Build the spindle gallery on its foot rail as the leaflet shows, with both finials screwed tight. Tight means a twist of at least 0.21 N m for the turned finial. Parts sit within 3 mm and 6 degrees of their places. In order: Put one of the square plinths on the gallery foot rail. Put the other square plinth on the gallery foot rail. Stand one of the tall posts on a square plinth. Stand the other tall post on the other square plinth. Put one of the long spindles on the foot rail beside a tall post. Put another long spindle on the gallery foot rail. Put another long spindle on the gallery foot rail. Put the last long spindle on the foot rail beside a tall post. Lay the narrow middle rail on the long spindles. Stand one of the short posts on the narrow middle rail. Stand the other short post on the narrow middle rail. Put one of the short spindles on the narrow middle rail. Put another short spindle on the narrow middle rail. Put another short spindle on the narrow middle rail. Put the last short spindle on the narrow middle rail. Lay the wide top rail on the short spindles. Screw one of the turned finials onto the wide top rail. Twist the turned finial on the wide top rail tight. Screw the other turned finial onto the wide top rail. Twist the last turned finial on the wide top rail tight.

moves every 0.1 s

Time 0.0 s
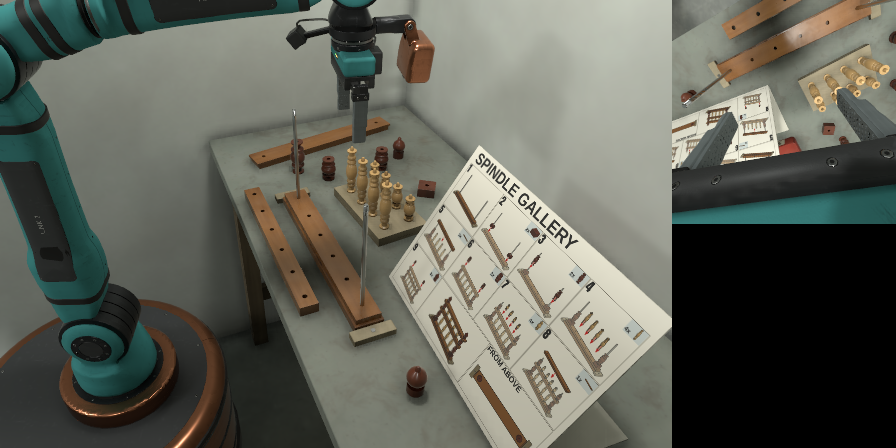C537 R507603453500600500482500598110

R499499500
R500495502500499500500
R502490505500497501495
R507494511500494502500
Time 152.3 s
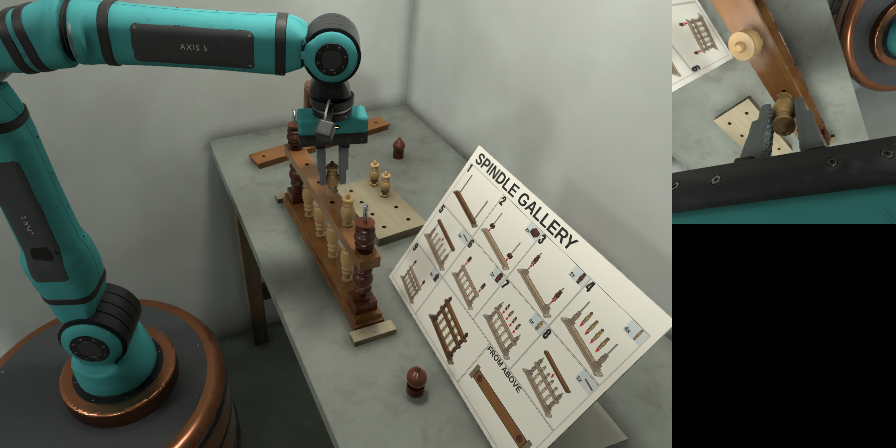C537 R499628447500600500401500489023

hold
R499499500
R499501500
R499503500
R500505500
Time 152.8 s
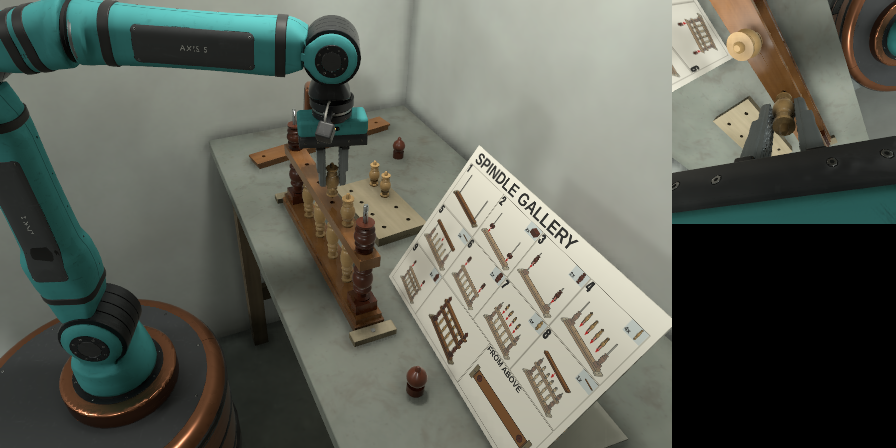C537 R499629447500600500401500489023

R500506500
R499507500
R499507500
R499507500
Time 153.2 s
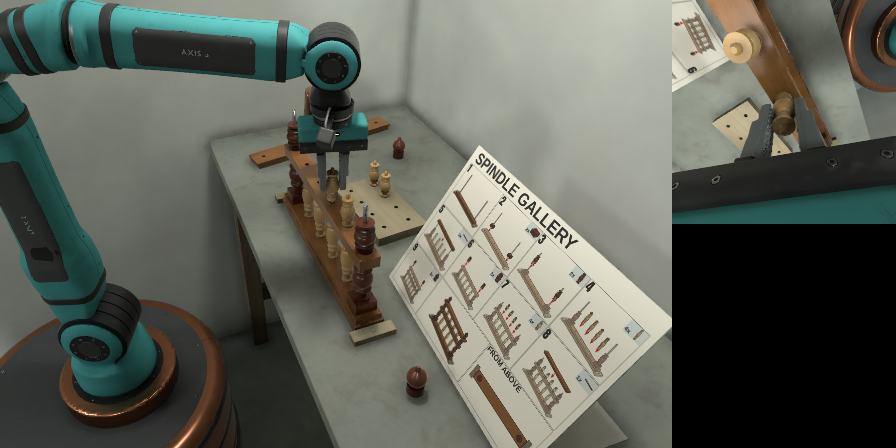C537 R499631447500600500401500489023

R499506500
R499505500
R499503500
hold
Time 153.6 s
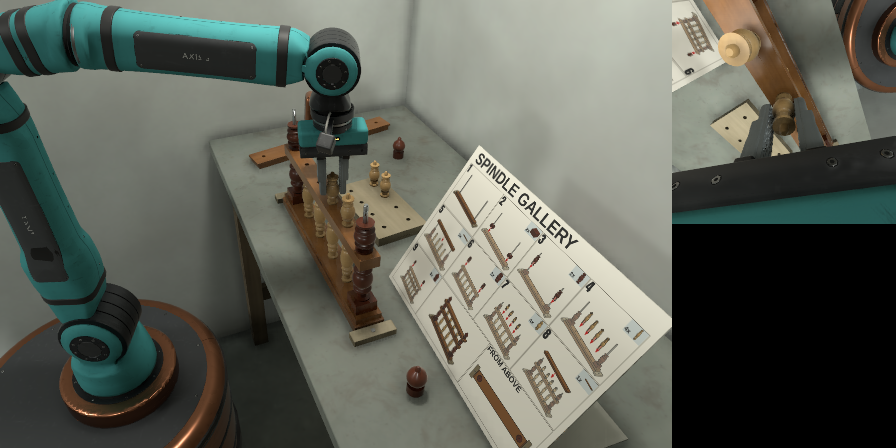C537 R499633447500600500401500489023

hold
R499499500500500500518
hold
hold
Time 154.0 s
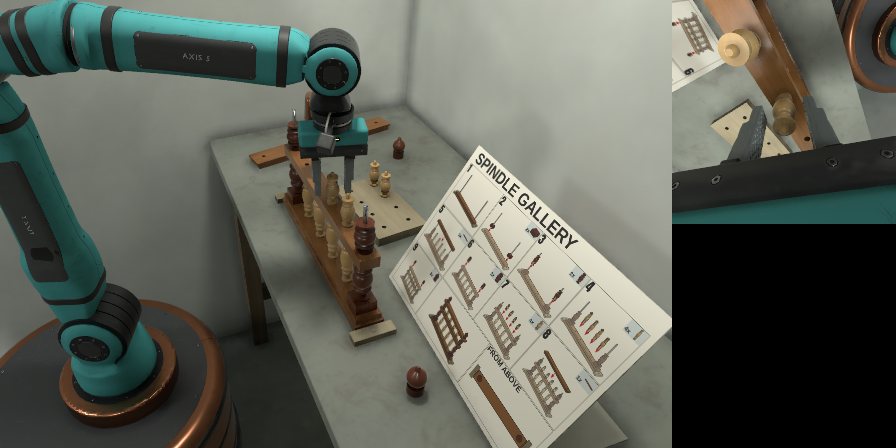C537 R499633447500600500401500489041

R499499500
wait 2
R499487500
R499474500
R500457503
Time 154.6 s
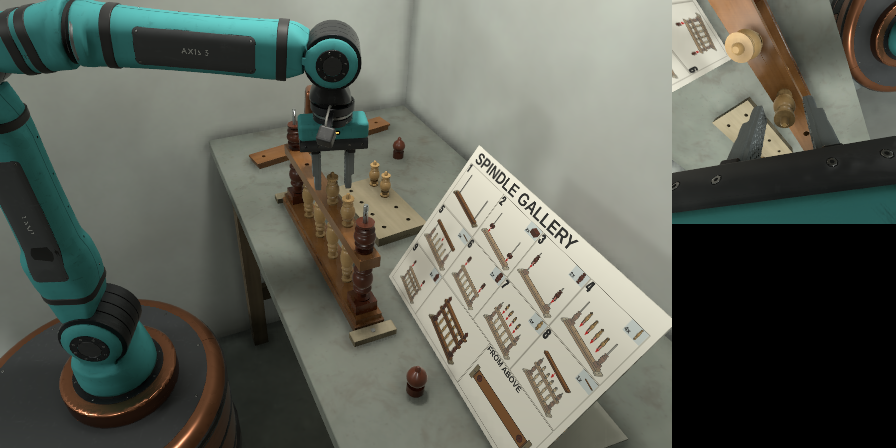C537 R499629447500600500401500489041

R503448507
R508451517
R514464527
R520489539
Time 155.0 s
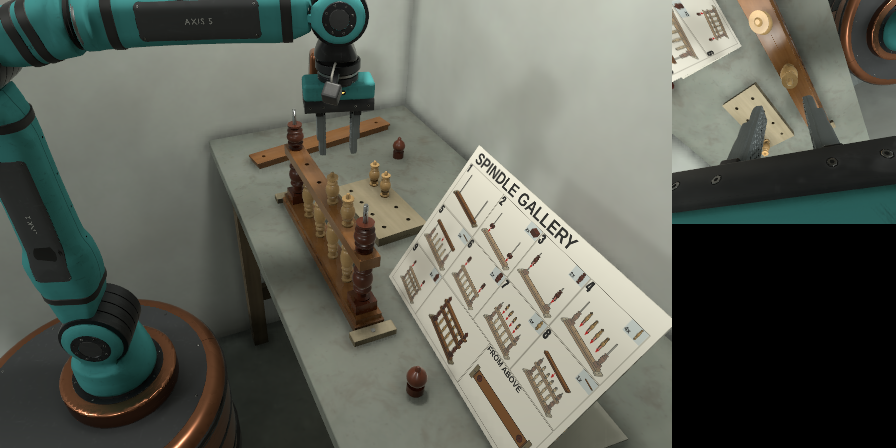C537 R503614453500600500401500489041

R526511549
R529529556
R530539559
R530545559
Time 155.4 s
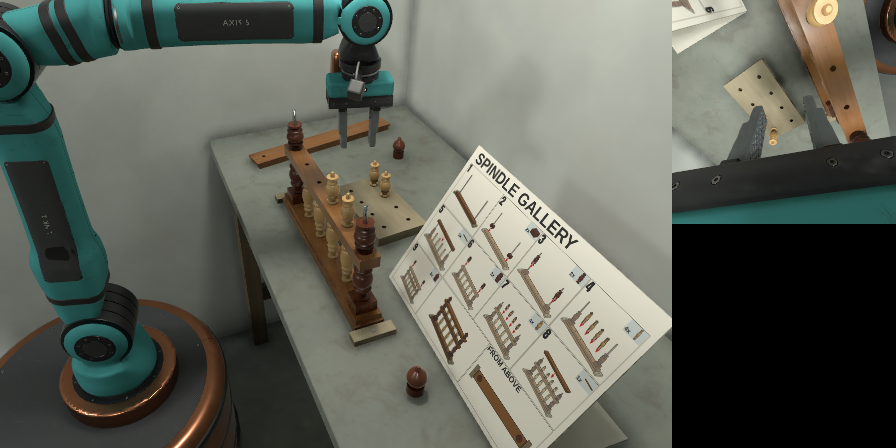C537 R512623471500600500401500489041

R530547559
R531548559
R531547559
R529545556
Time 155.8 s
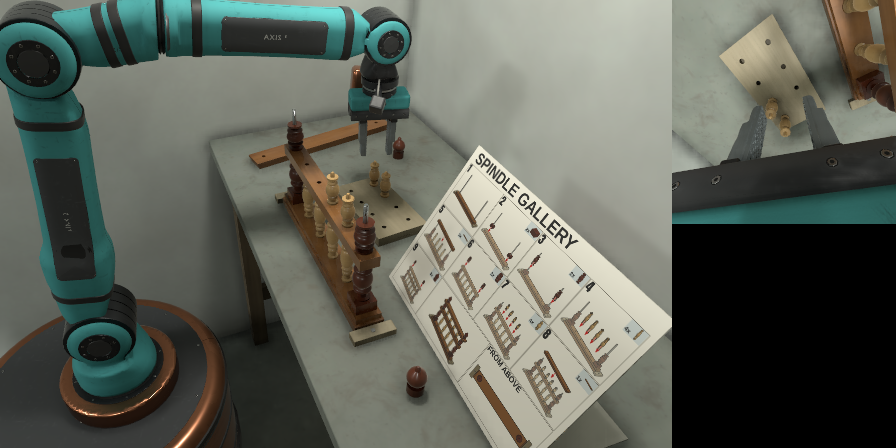C537 R522639489499600499401499489041

R526542550
R518537536
R511531522
R505520510
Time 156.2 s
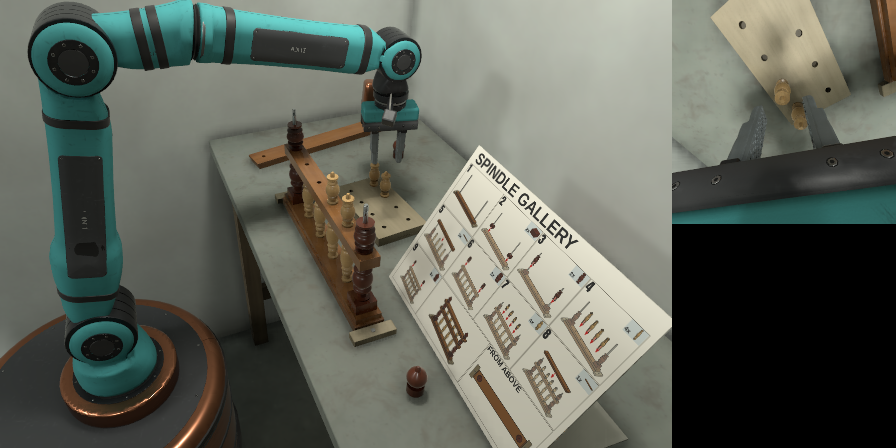C537 R528650501499600500401499489041

hold
hold
hold
hold
R499509500
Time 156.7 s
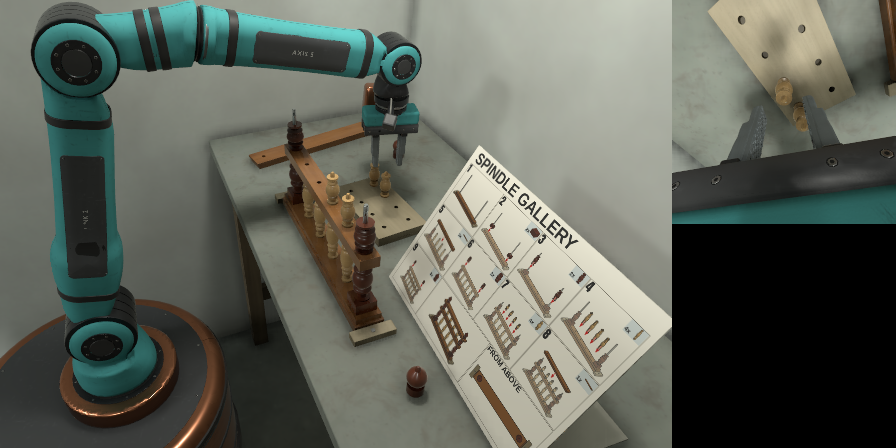C537 R529652502500600500401500489041

R499520500
R499529500
R499532499
R499530499
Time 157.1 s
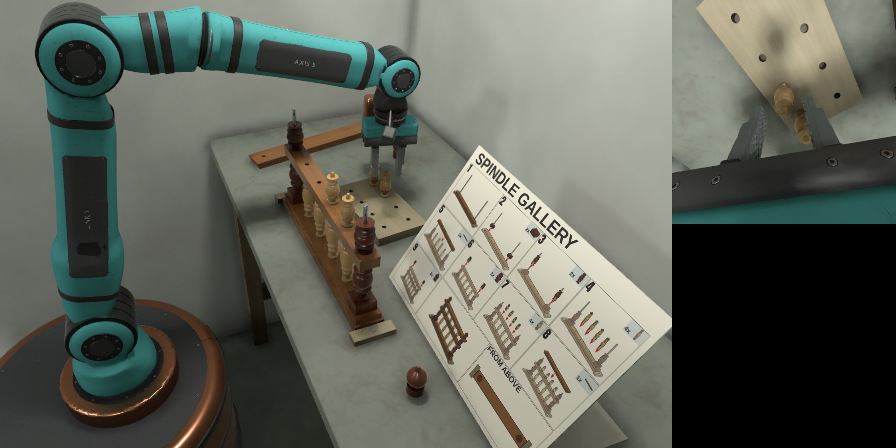C537 R529660502500600500401500489041

R499525499
R500516500
hold
hold
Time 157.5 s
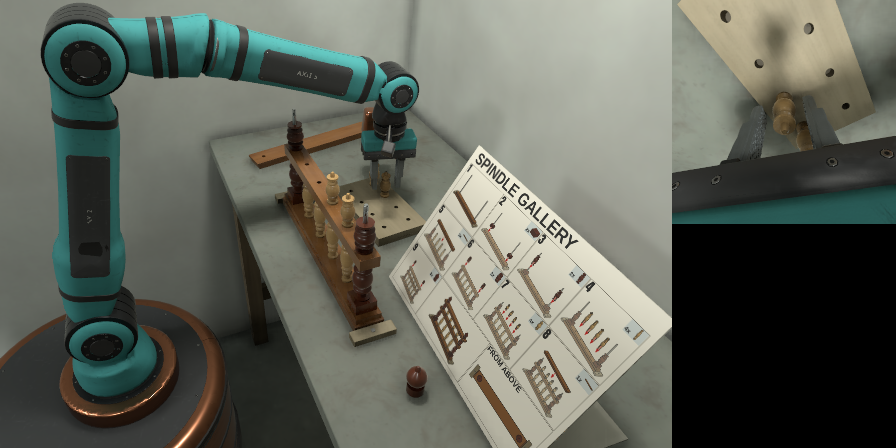C537 R529667502500600500401500489041

R499500499
R499499499500500499460
hold
hold
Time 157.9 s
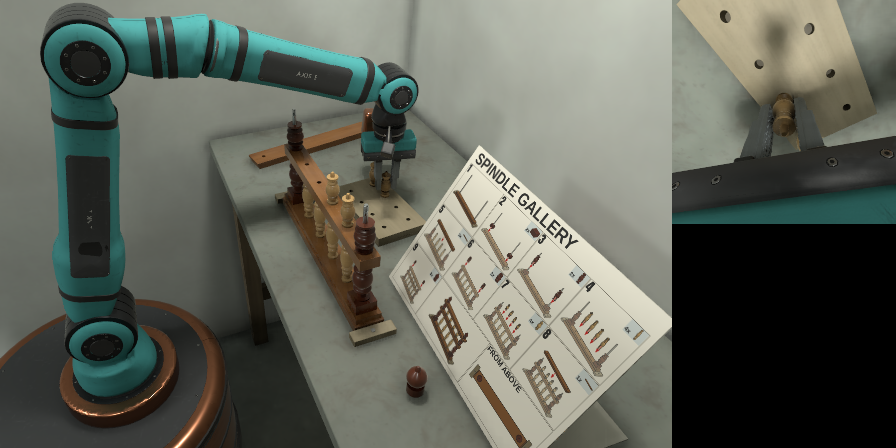C537 R529667502500600500401500489024

R499499500500500500500
hold
hold
R499486499
R498472498
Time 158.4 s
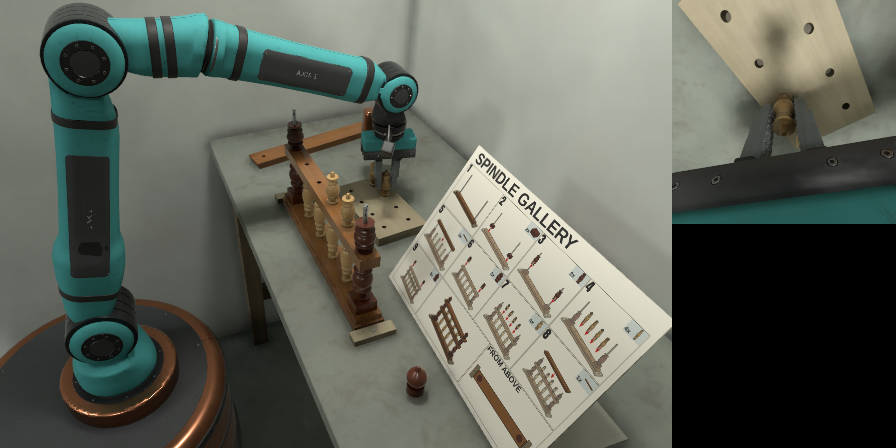C537 R529666502500600500401500489023

R493456493500501500500
R486448486500503500500
R474445473500505500500
R464445462500507500500
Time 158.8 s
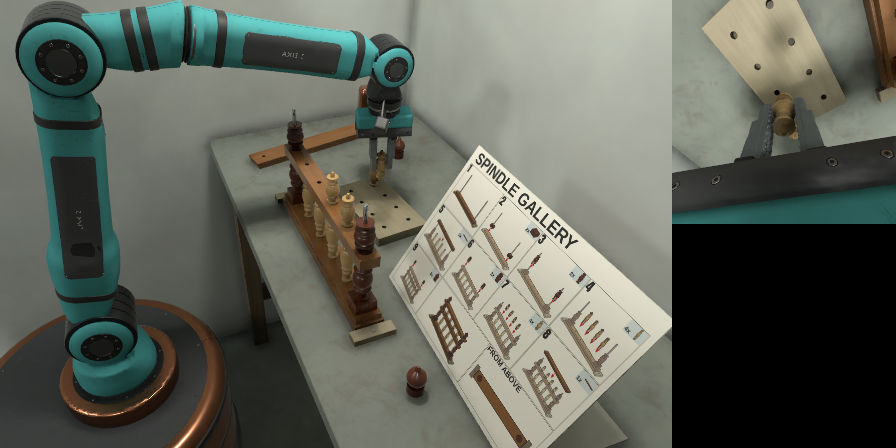C537 R525652498500600500400500491023

R456445453500509500500
R453446450500510500500
R452446449499510501500
R452447450499510501500
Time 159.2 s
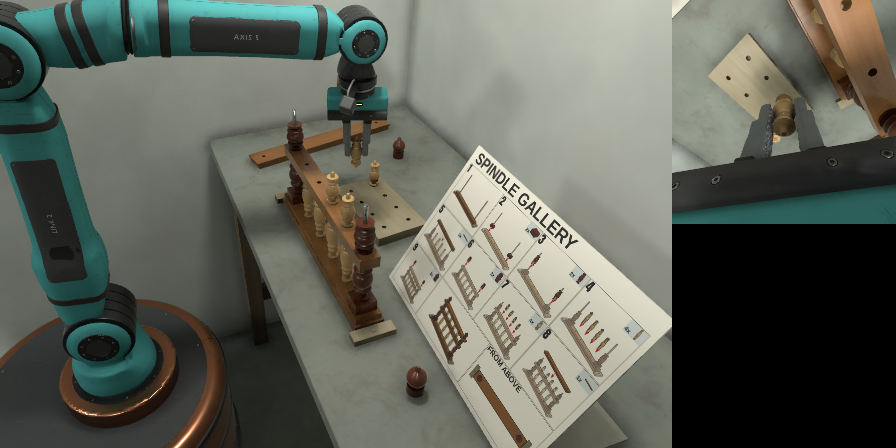C537 R509632481501600501400501503023

R454450452499510501500
R457458456499509500500
R464478463499507500500
R472499471500506500500
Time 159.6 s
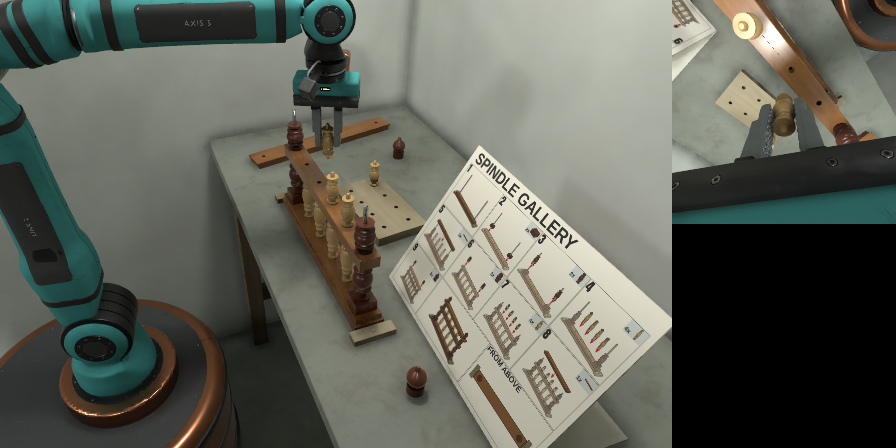C537 R496621467501600500401501512023

R482516482
R490524490
R495519496
hold
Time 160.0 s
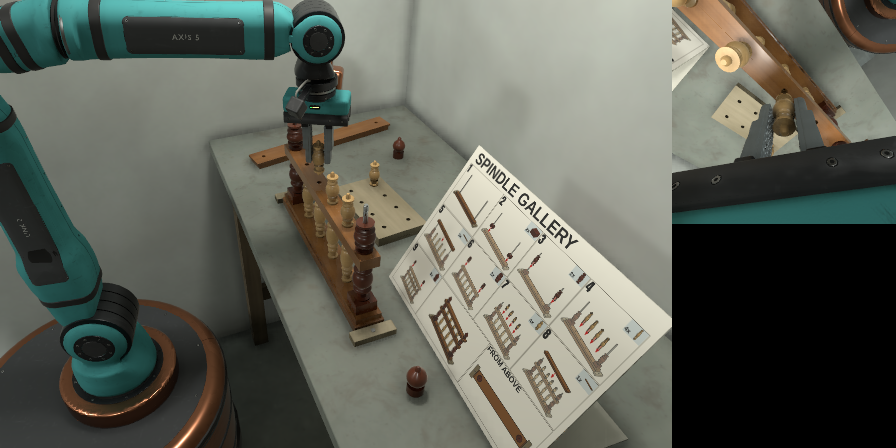C537 R493627464500600500401500515023

hold
hold
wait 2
R499501500
R499504499
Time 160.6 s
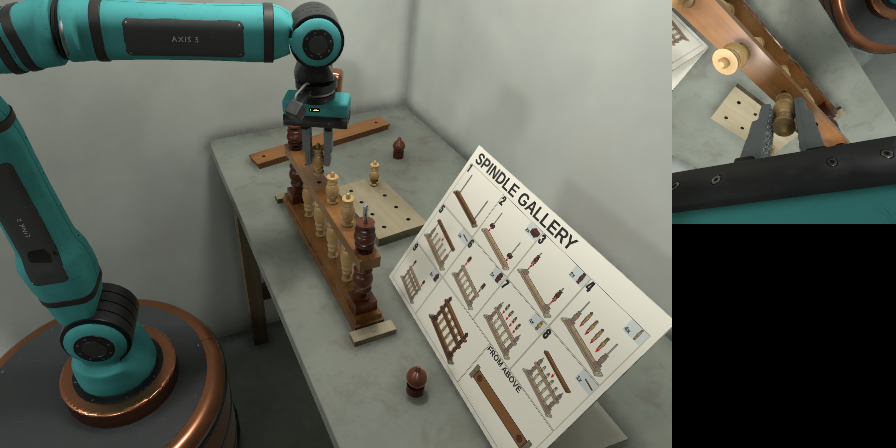C537 R493628464500600500401500515023

R500506499
R500506499
R500506500
R499506500
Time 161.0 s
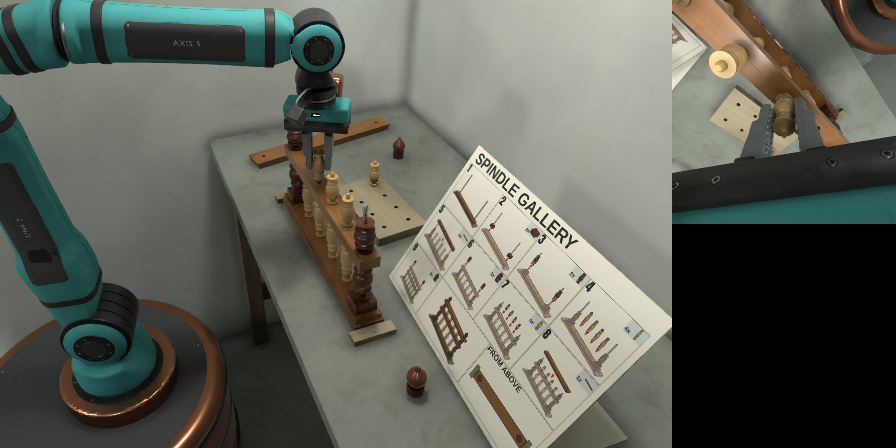C537 R493631463500600500401500515023

R499507500
R499507500
R499506500
hold
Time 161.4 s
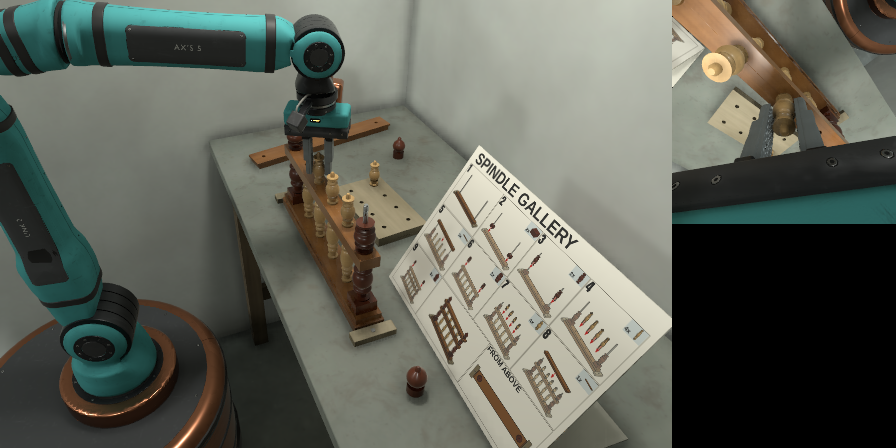C537 R493633463500600500401500515023

hold
hold
R499499500500500500518
hold
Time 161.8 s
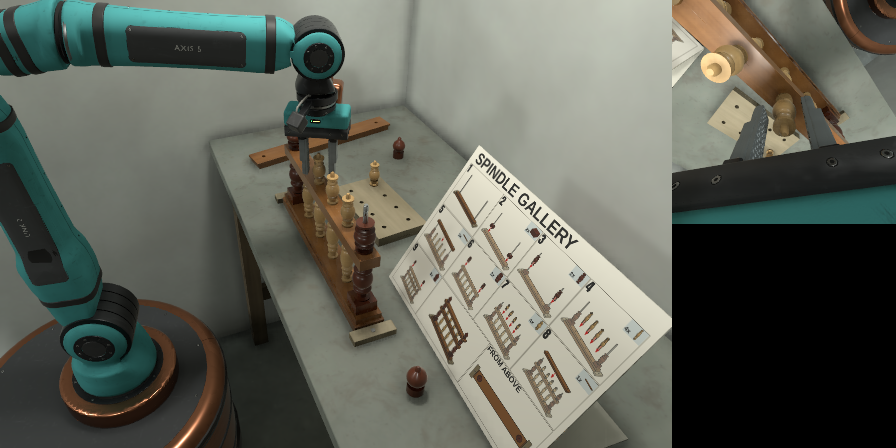C537 R493633463500600500401500515041

hold
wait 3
R499488500
R499475500
R500458502
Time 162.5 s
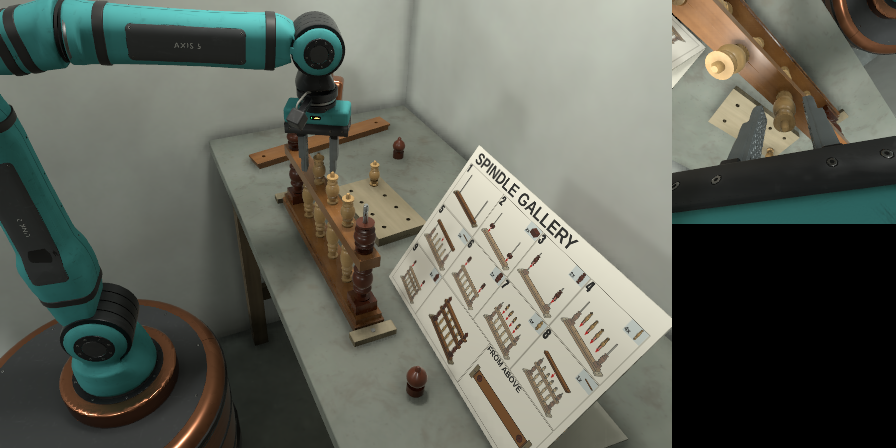C537 R493632463500600500401500515041

R502449506
R508452514
R514464523
R521487535
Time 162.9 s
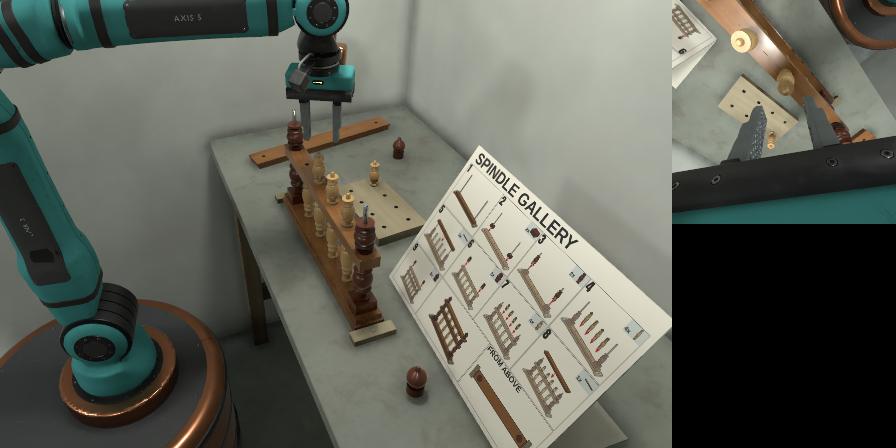C537 R495616467500600500401500515041

R526509545
R530527551
R531539553500500500500
R532544554
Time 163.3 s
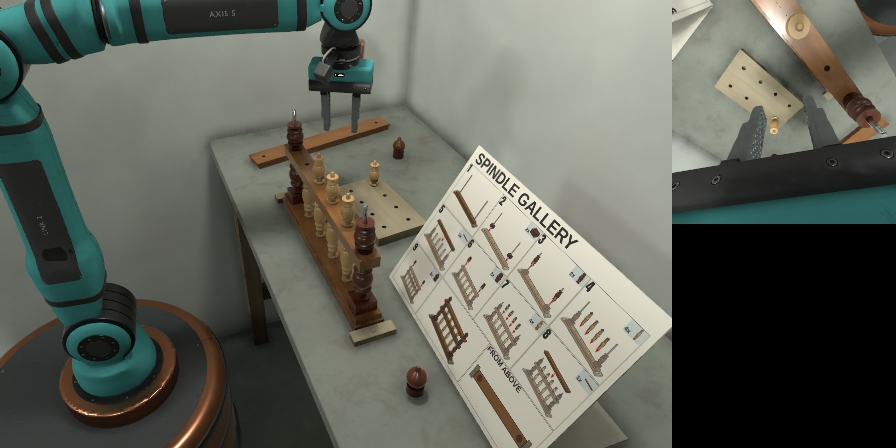C537 R505621482500600500401500515041

R532547555
R532548555
R532548554
R530546551
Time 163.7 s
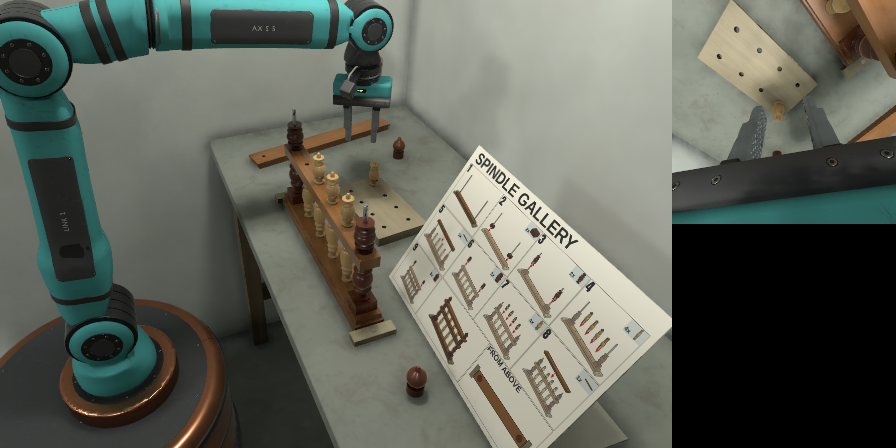C537 R514635497500600499401500515041

R527543545
R519537533
R512530520
R505519509
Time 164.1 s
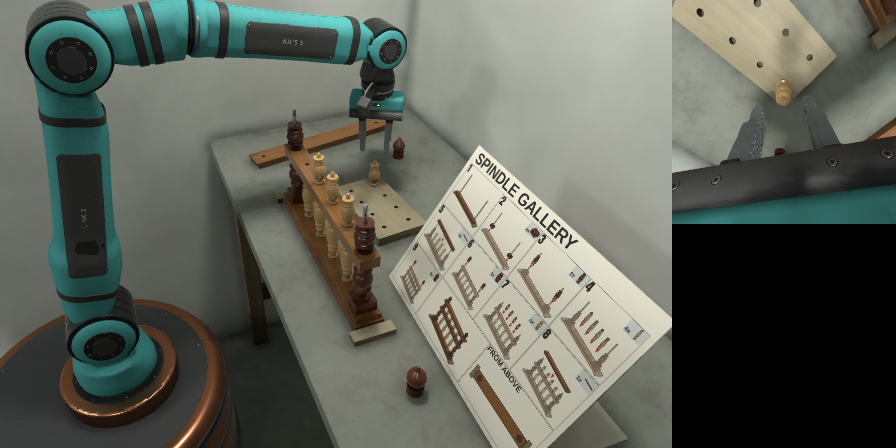C537 R523650512500600499401500515041

hold
hold
hold
hold
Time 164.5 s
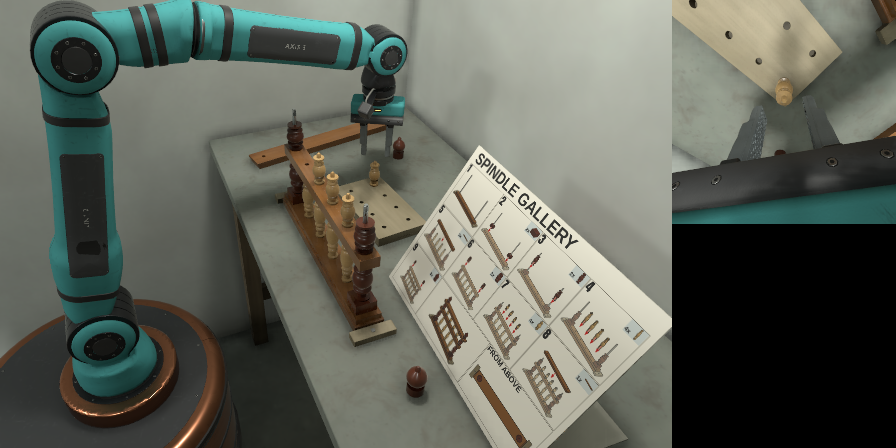C537 R523652513500600500401500515041

hold
R499510499
R499520499
R499529499
R499531500
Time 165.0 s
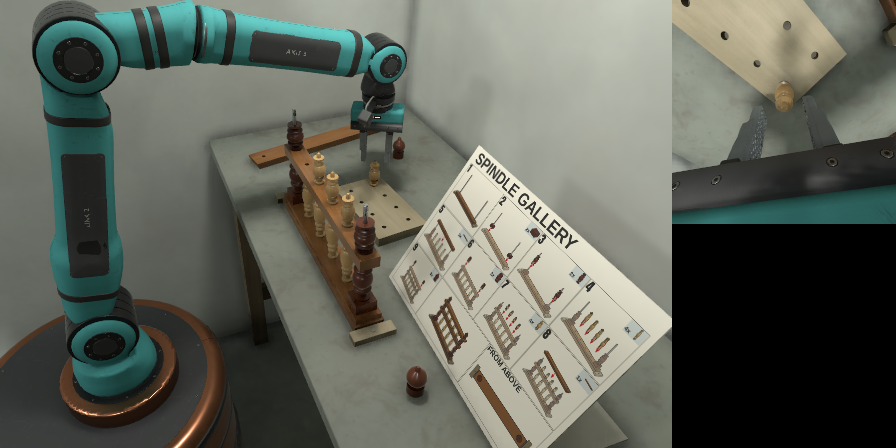C537 R523658513500600500401500515041

R499530500
R499526500
R499517499
hold
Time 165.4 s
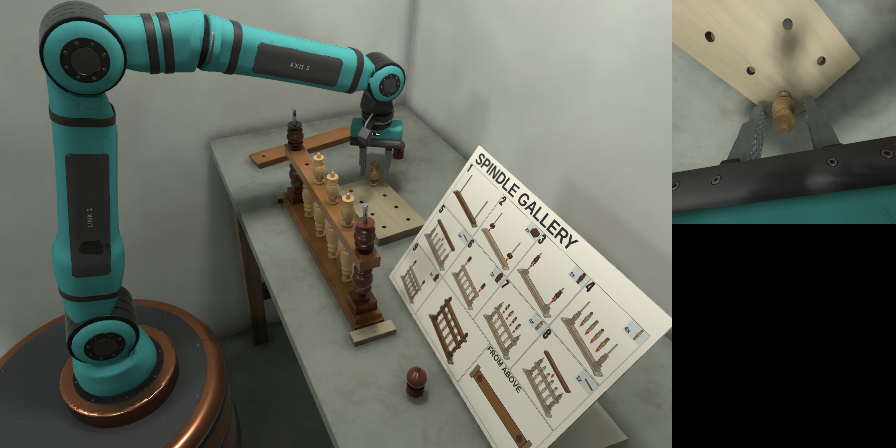C537 R523667513500600500401500515041

hold
hold
R500499499500500500460
hold
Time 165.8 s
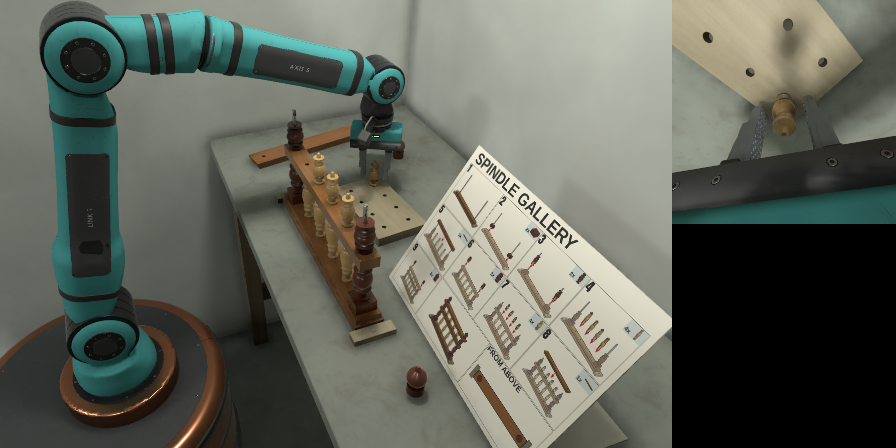C537 R523667513500600500401500515036

hold
hold
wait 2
R499486500
R499472499
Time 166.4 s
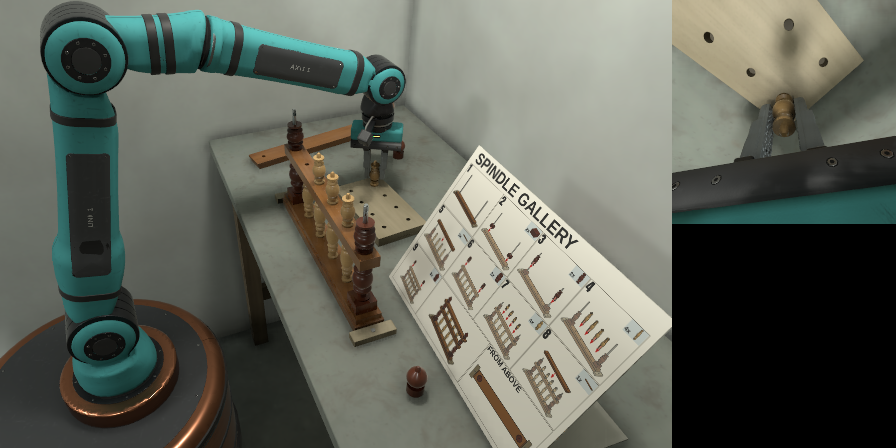C537 R524667513500600500401500515024

R498452499
R496438497
R491428493
R485424487
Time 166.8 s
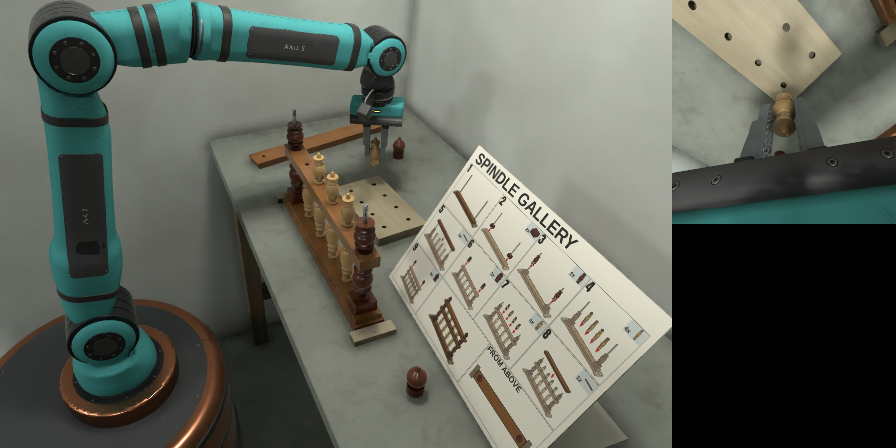C537 R523650512500600500401500515024

R475426477
R465434468
R454451459
R445467452
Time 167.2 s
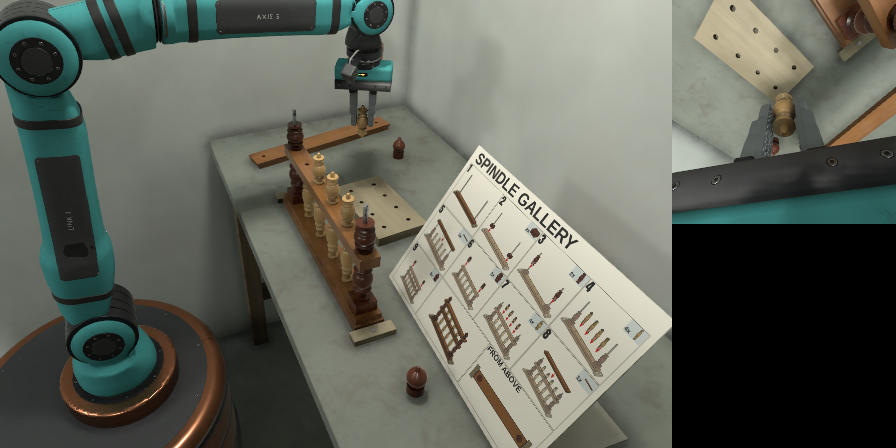C537 R513628503500600500401500515024

R441482447
R440490447
R447496452
R455501461
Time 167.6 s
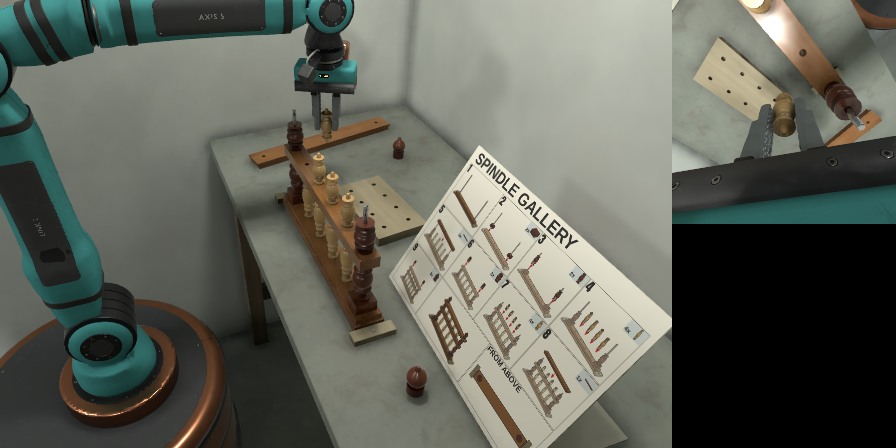C537 R494623487500600501401500515024

R470509473
R482515484
R492513492
R496508497
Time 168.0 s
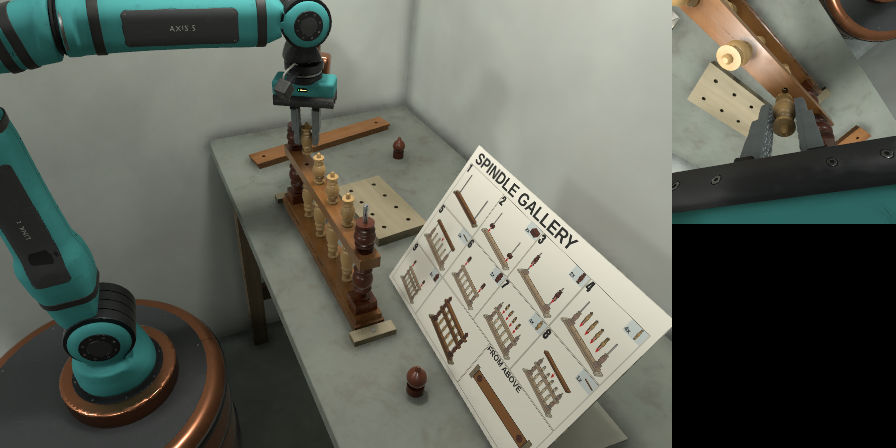C537 R487627480500600500401500515024

hold
hold
hold
hold
R499501500
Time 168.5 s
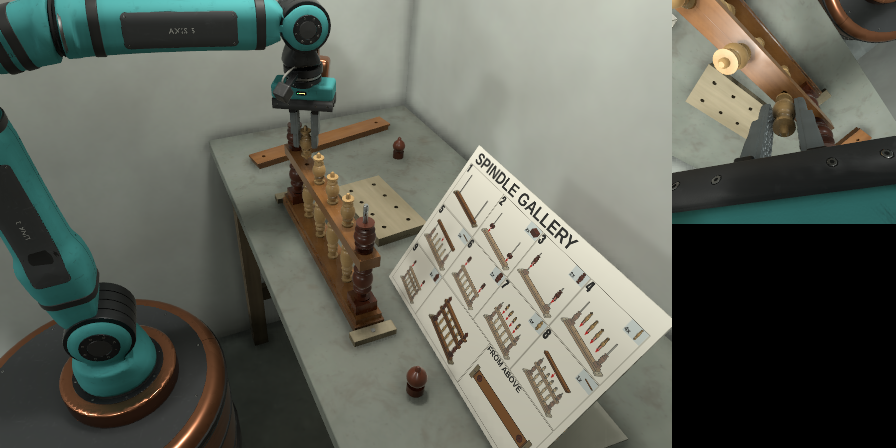C537 R487628480500600500401500515024

R499503500
R499505500
R499506499
R499506499
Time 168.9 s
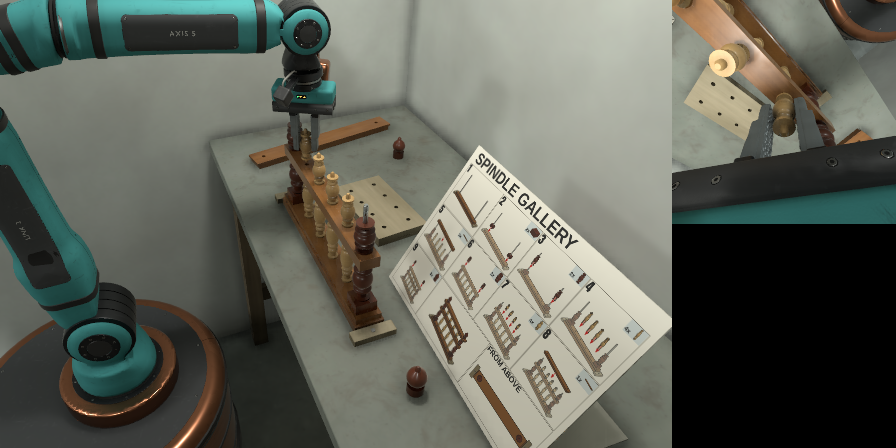C537 R487630480500600500401500515024

R500506499
R500506500
R499506500
R499506500
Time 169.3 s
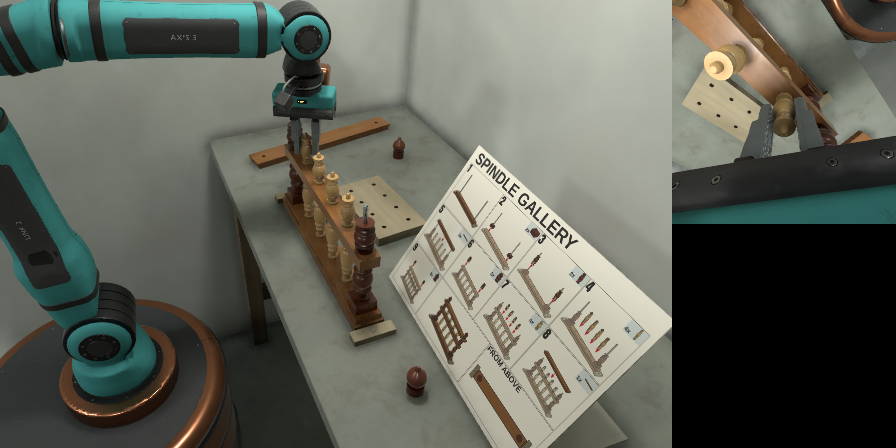C537 R487632480500600500401500515024

R499506500
hold
hold
hold
R499500499500500500518
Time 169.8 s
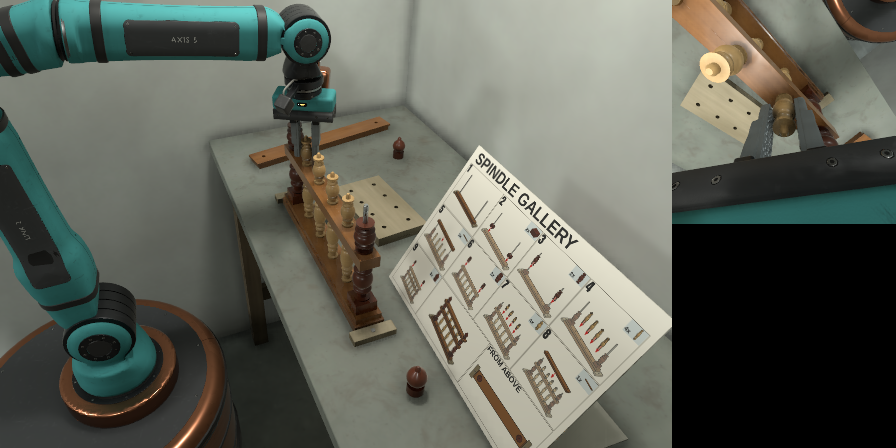C537 R487633480500600500401500515024

hold
hold
R499499500
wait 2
R499488500
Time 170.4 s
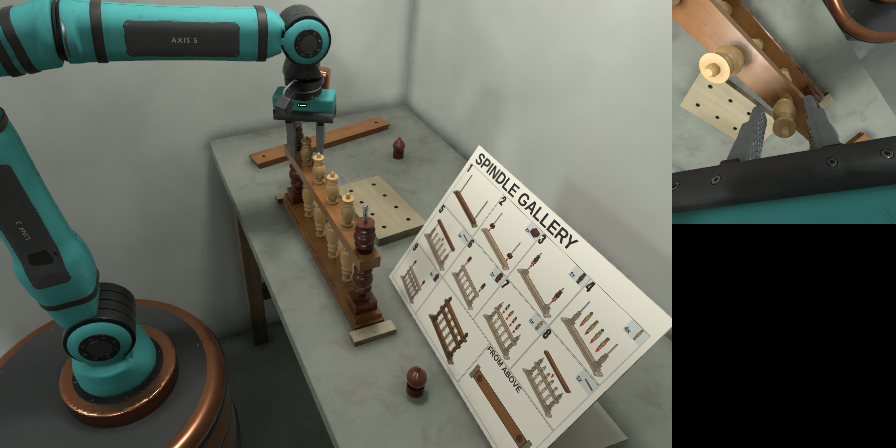C537 R487634480500600500401500515042

R499475500
R499456503500501500500
R500444509500503500503
R500442522500506500500
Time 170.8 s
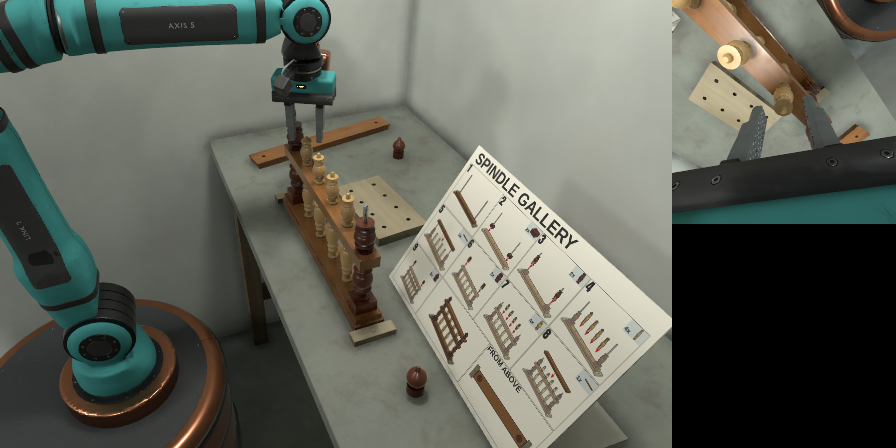C537 R487625480500600500401500515042

R501449537500510500506
R503466554500515500500
R504484567500519500505
R504499575500521500500
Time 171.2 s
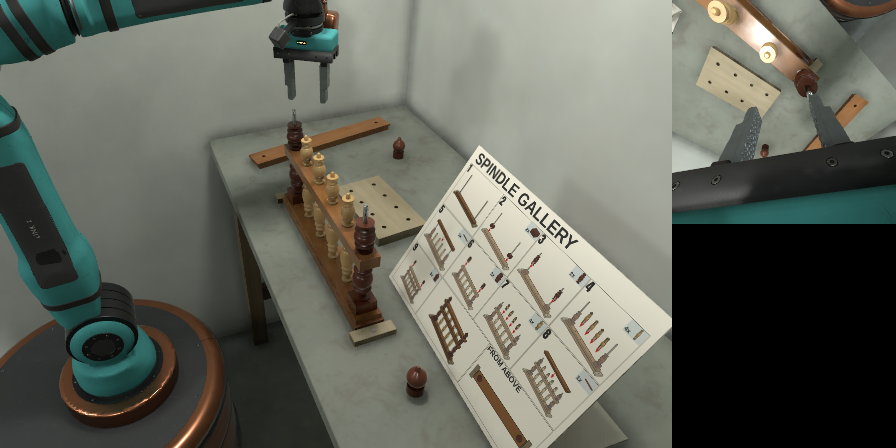C537 R488610495500600500405500530054

R504508579500521500504
R503513580501522500500
R504515580501522500504
R504516580501522500500
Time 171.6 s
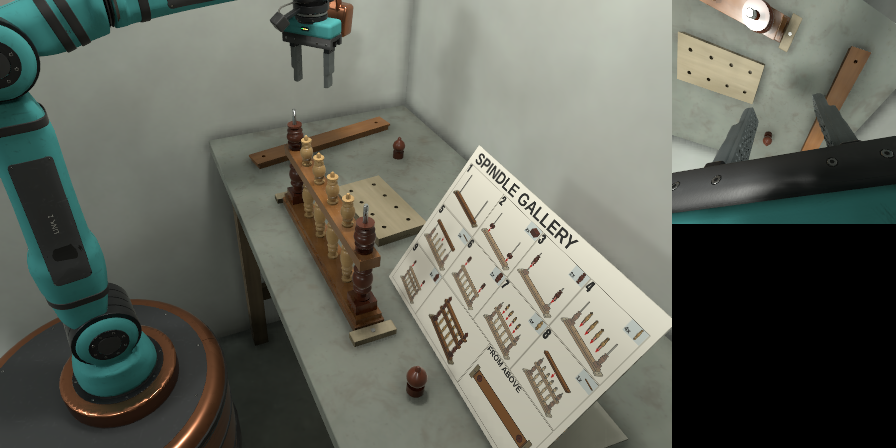C537 R489613521500600499415500552062

R504517580501522500504
R503522578501521500500
R503528575501521500503
R503537570501519500500
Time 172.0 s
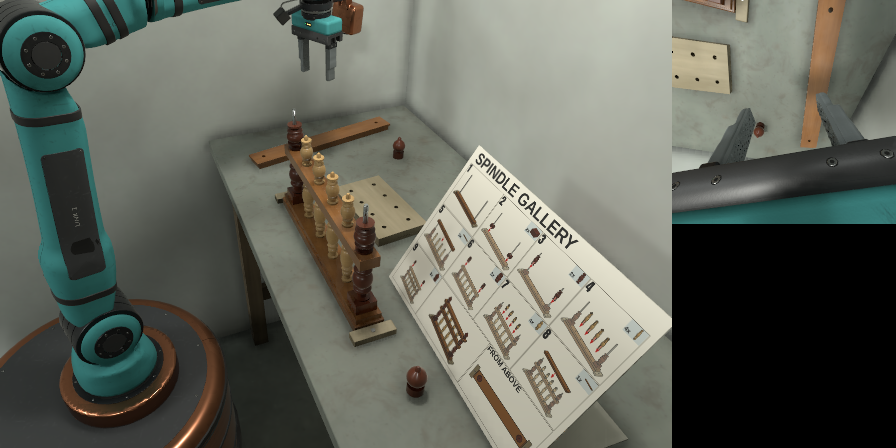C537 R491620546500600499429500571069

R503546564501518500500
R503557554501515500500
R502565543501512500500
R501567530500509499500
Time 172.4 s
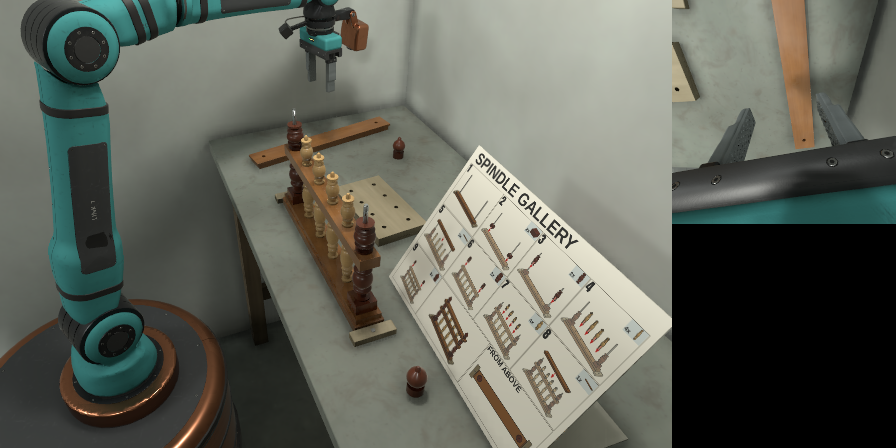C537 R492636565500600500443500582069

R500565520500506499505
R500553510
R500540504
R499523501501500500497
